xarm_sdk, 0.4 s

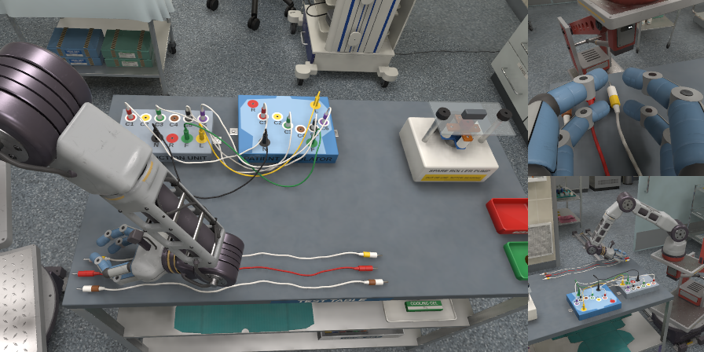R 559 -222 43, -80 47 -37, 51 86 0, 13, tips 18 -15 147, 18 14 146, -18 15 147, -18 -15 146. Base. Camera 705 -570 767, 25 49 -84, 93 -35 8
arm.set_servo_cartesian([559.2, -222.5, 43.1, 179.5, -68.4, 149.9])
arm.set_gripper_position(88)
arm.move_thumb(18.4, -14.7, 146.6)
arm.move_index(18.4, 14.3, 146.4)
arm.move_middle(-18.4, 15.0, 146.7)
arm.move_ring(-18.4, -14.9, 146.3)
base.move(0.0, 0.0, 0.0)

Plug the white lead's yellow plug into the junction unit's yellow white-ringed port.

arm.set_servo_cartesian([558.4, -222.5, 38.6, 179.9, -68.4, 149.6])
arm.set_gripper_position(90)
arm.move_thumb(18.4, -14.3, 146.7)
arm.move_index(18.4, 14.2, 146.4)
arm.move_middle(-18.4, 15.3, 146.7)
arm.move_ring(-18.4, -14.8, 146.4)
